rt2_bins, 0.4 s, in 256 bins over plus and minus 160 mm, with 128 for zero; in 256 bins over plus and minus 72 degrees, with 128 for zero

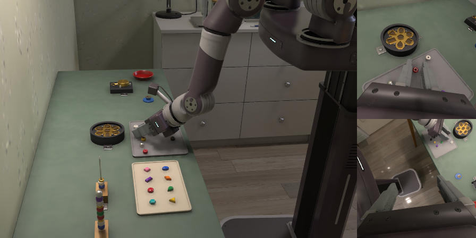R 280 -46 291, 6 43 -90, 98 -21 -4, 94. L 523 154 22, 66 -44 -61, -56 -83 0, 23. Base. Camera 504 1166 582, -8 -89 -46, -100 7 3

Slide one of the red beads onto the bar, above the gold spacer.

0 128 128 128 128 128 128 0 128 128 128 128 128 128 254 128 128 128
